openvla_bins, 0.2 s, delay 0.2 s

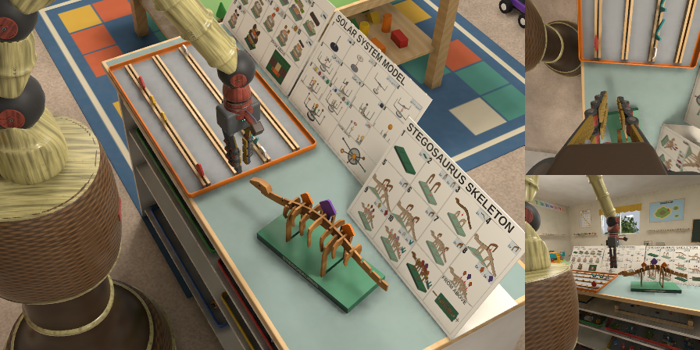R -52 -38 1795, 1 68 73, 82 -42 38, 20. Camera 1466, -1 -67 -74

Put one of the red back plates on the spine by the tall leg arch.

100 121 153 128 134 133 39
